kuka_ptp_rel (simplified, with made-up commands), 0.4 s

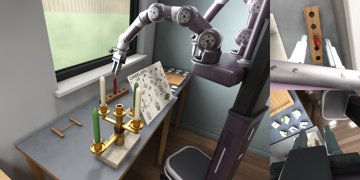R joints -15 -6 37 117 -1 32 95, 321 -122 320, 0 -1 -100, -98 -18 0, 40. L joints 22 53 21 60 -28 42 -91, 528 456 208, -1 33 -94, 100 1 -1, 37. Torso joints 816. Base. Camera -378 936 582, 73 -52 -44, -57 -82 5

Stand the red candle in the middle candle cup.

L: PTP_REL {A1 -0.80, A2 3.69, A3 -0.82, A4 -3.03, A5 -0.41, A6 0.50, A7 0.80}
